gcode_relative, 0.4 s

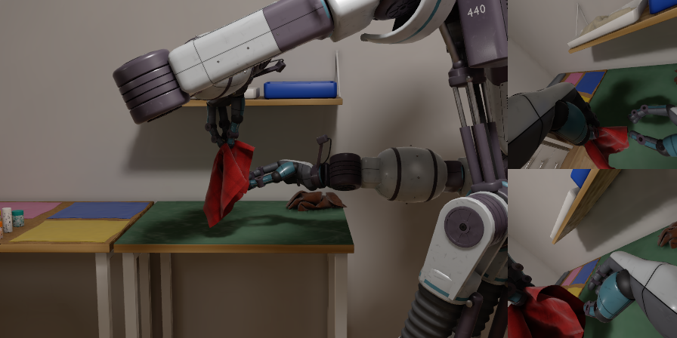R 568 27 892, 54 81 -24, 83 -56 1, 25, tips 21 35 153, 30 81 155, 6 81 154. L 569 114 1011, 0 0 -100, -100 0 0, 0, tips 21 -46 154, 31 -63 155, 6 -62 154. Base. Camera -784 1398 1202, 69 -71 -14, -72 -70 -1

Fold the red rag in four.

T1 G91 G1 X15.2 Y20.0 Z-6.5 A0.0 B0.0 C0.0 S25.7
